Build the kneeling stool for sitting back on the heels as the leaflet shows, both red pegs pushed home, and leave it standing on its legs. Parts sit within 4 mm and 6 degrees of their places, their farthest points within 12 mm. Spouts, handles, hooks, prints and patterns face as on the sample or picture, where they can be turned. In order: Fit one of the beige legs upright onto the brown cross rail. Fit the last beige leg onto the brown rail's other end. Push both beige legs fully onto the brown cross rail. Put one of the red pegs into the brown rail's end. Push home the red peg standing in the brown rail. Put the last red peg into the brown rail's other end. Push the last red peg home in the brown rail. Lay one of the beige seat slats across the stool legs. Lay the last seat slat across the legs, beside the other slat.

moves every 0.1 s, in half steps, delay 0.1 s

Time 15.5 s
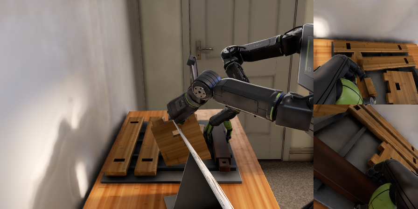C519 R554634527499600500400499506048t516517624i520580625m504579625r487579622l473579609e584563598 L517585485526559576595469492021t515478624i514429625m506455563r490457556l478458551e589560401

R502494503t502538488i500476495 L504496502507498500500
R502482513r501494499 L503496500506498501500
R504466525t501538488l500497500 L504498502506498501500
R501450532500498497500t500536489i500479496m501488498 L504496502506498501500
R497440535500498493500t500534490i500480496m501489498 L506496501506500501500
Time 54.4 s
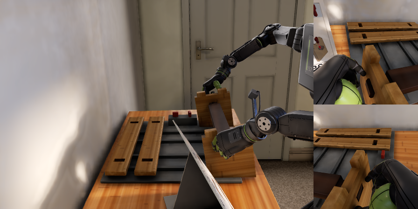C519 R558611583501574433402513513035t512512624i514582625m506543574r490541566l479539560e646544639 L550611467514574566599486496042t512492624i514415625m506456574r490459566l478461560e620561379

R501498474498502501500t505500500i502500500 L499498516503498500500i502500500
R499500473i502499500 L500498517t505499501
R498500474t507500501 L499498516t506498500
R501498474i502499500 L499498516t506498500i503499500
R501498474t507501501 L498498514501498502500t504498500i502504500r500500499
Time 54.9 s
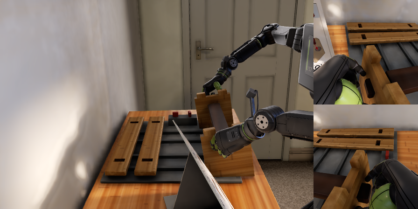C519 R557611578500574432402513514036t512512624i515581625m506543574r490541566l479539560e644544639 L549611470513573567599485497042t513492624i514415625m506456574r490459566l478461560e618562380

R499498476498502501500t508501500 L499498516t503493500i502509500m500500497r500500497l501500498
R499498476i502499500 L500498517i501509500e490500503
R501498474t509501500 L500498517503500500500t503494500i501506500m500500497r500500497l501500497
R501496474 L502496516t504496500i501503500m500500497r500500497
R501496474 L504496515t505497501i502502501m500500497r500500497l500500498
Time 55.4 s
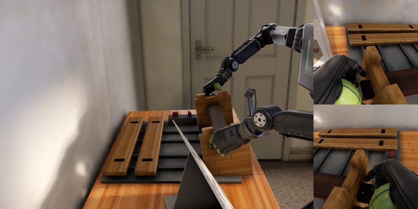C519 R556611574500574432402513515036t513512624i515581625m506543574r490541566l479539560e641544639 L548610471512574567599486499039t510491624i513417625m506456570r490459563l479461557e616562381

R499494476t510502500 L504494515t506498501i502501501r500499498l500499499
R500492480 L504492515503502500500i502501501m501500500r500499500
R501488484t511502501 Lt506500500i502501500m500500502r500500501l500500501
R500488487 L505492514503502500500i502501500r500500502
R500490487498500501500t513501501i501498501 Lm500500502l500501502
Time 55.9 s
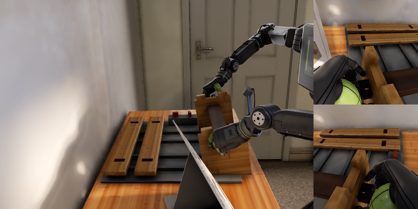C519 R556610571500574433402513515035t512513624i515582625m506543574r490541566l479539560e639544639 L548610472512574566599485498038t507488623i513415625m506456570r490459562l478460556e616562381

Lt508502501i502501500m500500502r500500502
Rt514501500
Rt515501500
R501492492497500500500t516501500 Lm500500501
R500492490497496500500 Lr500500501
R500490487498494501500t517501500 L506494515l501500501
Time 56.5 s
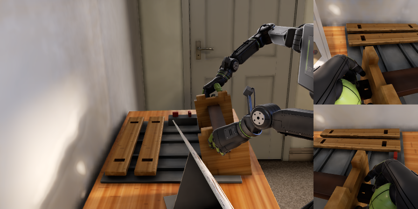C519 R556610571500574433402513514035t512513624i515581626m506543574r490541566l479539560e639543639 L548610472512574566599485498038t506488623i513415625m506457572r490459564l478461558e616562381

R500490487498496501500t516501499
hold
Rt516501499i501499499 Lt509503501
Rt516501500
R501490492t517499500i502502499 L505492514
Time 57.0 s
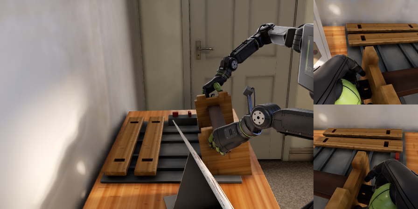C519 R556610571502574433401513511035t514512624i515580625m506543574r490541566l479539560e639543639 L548610472512574566599485498038t506488623i513415625m506457573r490459565l479461559e616562381

R502474509 L506480501i502500501m500500501
R501458524500504500500t517499500i501503500 L504464485t509504501i503499501r500501501l500500501
R501456527506520495500i499502501 L501454472t509504501i502498500m500500501
R495462524513534490500t502500500 L501452462t504503500m500500501
R489472521519544488500t489500501 L499456458
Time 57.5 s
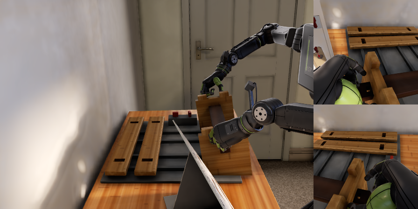C519 R556602576498576435403515520038t530511624i516584625m506543574r490541566l479539560e645543639 L548602468512573567599486497042t514492624i515414625m506457574r490460566l479461559e620557378

R482484519520550487500t486500501 L498462464
R475498519520552490500i500499500 L499474476
R469514519520552490500t494500500
R468524517520552487500
R465528517520552487500 L500498500
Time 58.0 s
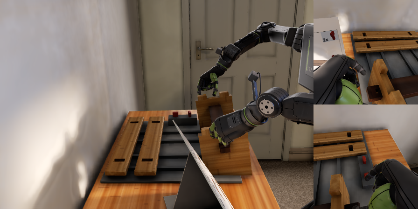C519 R549602582482587455425517564038t516511625i515583626m506543574r490541566l479539560e630540637 L547595461512573567599486497044t515494624i515413625m506457574r490460566l479461560e623554376

R466530515522550489500
R466530515522550489500
R466530515520552487500
R464530515520552487500
R468528514519546488500e420504438
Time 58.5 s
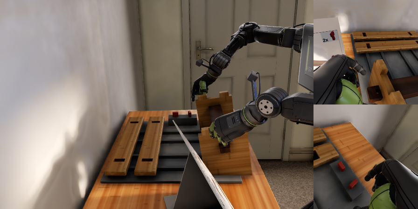C519 R539611588478596483467509594038t515510625i515583626m506543574r490541566l479539560e604540624 L547595461512573567599486497044t515494624i515413625m506457574r490460566l479461560e623554376

R474524512517538490500 Le500502500
R483514508512526493500
hold
hold
L504498502
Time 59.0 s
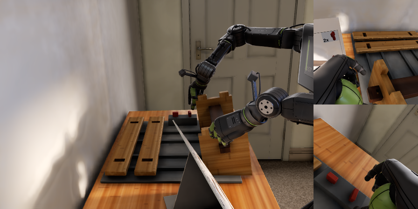C519 R533616591482598498492500600038t515510625i515583626m506543574r490541566l479539560e594540616 L547596461512573567599485497044t515494624i515413625m506457574r490460566l479461560e623554376

hold
R501498502
hold
R500498503 L501500502
hold
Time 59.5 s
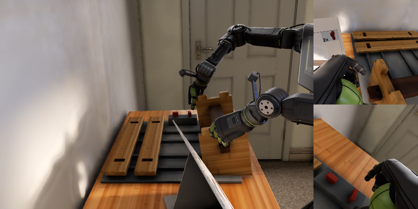C519 R533616591482598498491500600038t515510625i515583626m506543574r490541566l479539560e594540616 L547596461512573567599486497044t515494624i515413625m506457574r490460566l479461560e623554376

L501498502
hold
hold
R500514500500502500500t500503500i500496500
R496528498
R496534498500502500500t500503500i500496500
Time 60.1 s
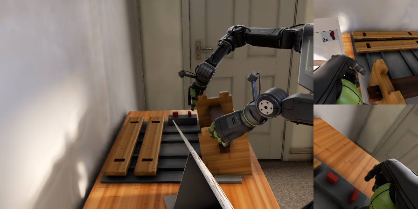C519 R533619591482598498492500600035t515512625i515580626m506543574r490541566l479539560e593542615 L547596461512573567599486497044t515494624i515413625m506457574r490460566l479461560e622554376

R497530500t500503500i500495500
R499526498t500504500
R497522500
R500514500t500501500i500498500
Rt500506499i500492499m500500499r500500499l500500499
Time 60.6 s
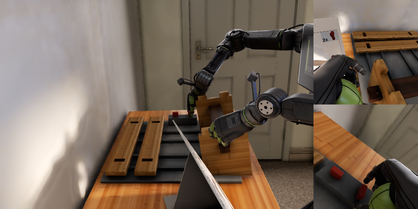C519 R532627591482598499493500600028t515516625i515575626m506543574r490541566l479539560e592546613 L547596461512573567599486497044t515494624i515413625m506457574r490460566l479461560e623554376

Rt500502500i499500500m500500501r500499500
Rm500500501
Rt500499500i500504500m500500501
Rl500500501
hold
R503496500
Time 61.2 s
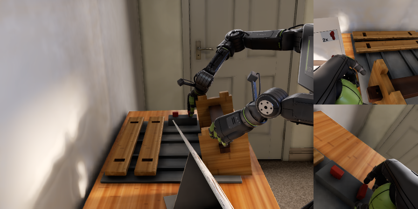C519 R532627591482598499493500600026t515519624i515575625m506543574r490540566l478539560e592546613 L547596461512573567599486497044t515494624i515413625m506457574r490460566l479461560e623554376

hold
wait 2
R501500502t500505500i500495500
hold
R501500502502498499500t500505500
Rt500504500i500495500
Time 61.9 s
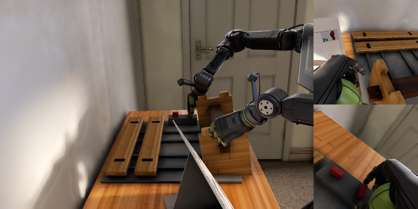C519 R532627591482598499493500600020t515523624i515571625m506543574r490540566l478539560e592546613 L547596461512573567599486497044t515494624i515413625m506457574r490460566l479461560e623554376

Rt500504500
Rt500504500i500495500
Rt500504500i500495500
R503496500t499500500i500499500
R503480500t501514496i502486496m500500498r500501498l501500498
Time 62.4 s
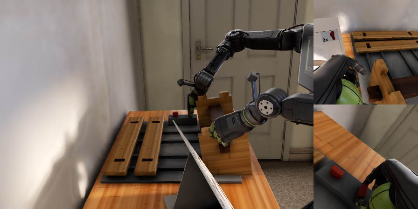C519 R532627591483598499492499600014t515526625i515567626m506543574r490540566l478539560e592546613 L547596461512573567599486497044t515494624i515413625m506457574r490460566l479461560e623554376

R501462502t502528490i504473489m500500497r500500497
R503450500t504538483i506464482m500500497r500500497l501500497
R504446499m500500497r500500497l501500497
R506432498500492500500i507464482m500500497r500500497e511468512
R512422496499482498500m500500497r500500497l501500497e523456520
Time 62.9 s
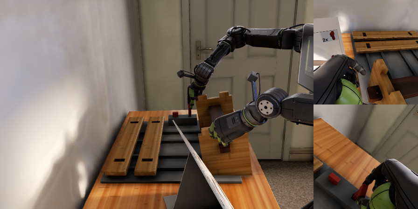C519 R532613591483598499490499599010t515529624i516565625m506544570r490540562l479539556e594540616 L547596461512573567599485497044t515494624i515413625m506457574r490460566l479461560e623554376

R521434491496466498500m500500497r500500497 Le497498500
R532456486496454495500
R532462483496448495500t505536483m500500497r500501497l500501498
R532468483496446495500
R532466483495446496500m500500497
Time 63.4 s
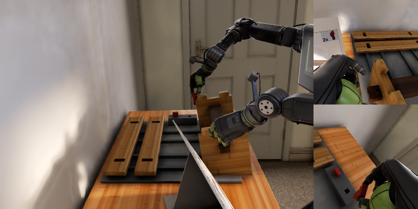C519 R540600586489599489450504586010t515529624i516565625m507544566r491540558l479540553e607533625 L547596461512573567599485497044t515494624i515413625m506457574r490460566l479461560e622554376

R531466481495446496500r499501499l500501499
R530470480496446495500
R531476479496446495500m500501499r499501499
R531480474495446496500m500501499r500501499l500501499
R531486471495446496500e534502515
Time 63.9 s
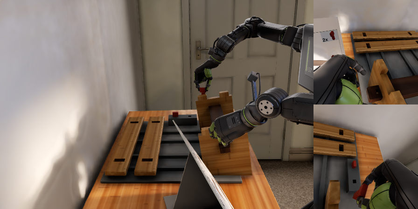C519 R548593580500598482414509550011t515529624i516565625m507544563r490541557l479541552e620534633 L547596461512573567599486497044t515494624i515413625m506457574r490460566l479461560e622554376

R531488471496446495500e530496513
R530492470496448495500r500501499
R525508473496462495500
R516518478498476497500
R510514487
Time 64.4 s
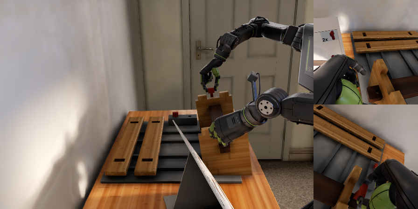C519 R555594572511598482402513512011t515529624i516565625m507545563r490542556l478542551e625535635 L547596461512573567599485497044t515494624i515413625m506457574r490460566l479461560e622553376

R505504496
R503498500498500501500
hold
R503498500500500500500
hold
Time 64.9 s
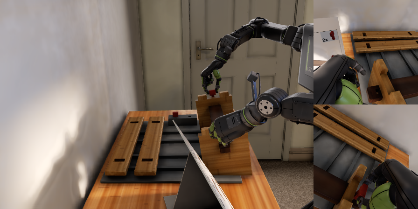C519 R555594571511598481401513511011t515529624i516565625m507545563r490543556l478542551e625535635 L547596461512573567599486497044t515494624i515413625m506457574r490460566l479461560e622553376

R502504499497500502500
R502510499492502503500
R506514501
R506516501
R506516501497500500500
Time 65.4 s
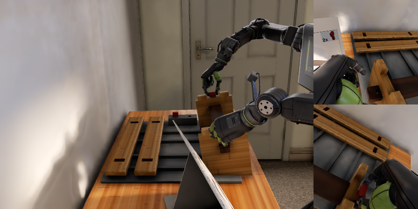C519 R555597571509597478401512511011t515529624i516565625m507545563r490543556l478542551e626537635 L547596461512573567599486497044t515494624i515413625m506457574r490460566l479461560e622553376

R506520501497500500500t506536484
R506520501
hold
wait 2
R503506500t502519494i503480494
R503502500t500499500i500499500
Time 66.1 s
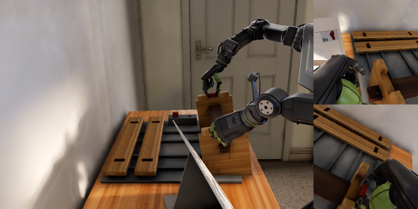C519 R555598571509597477401512511011t516529624i516565625m507545563r490543556l478542551e627537636 L547596461512573567599486497044t515494624i515413625m506457574r490460566l479461560e622554376

R502500499t500498500i500502500
R502498499t500496500i500504500
R500490500503500500500
R500480500504498499500
R500472500506498498500i500499500
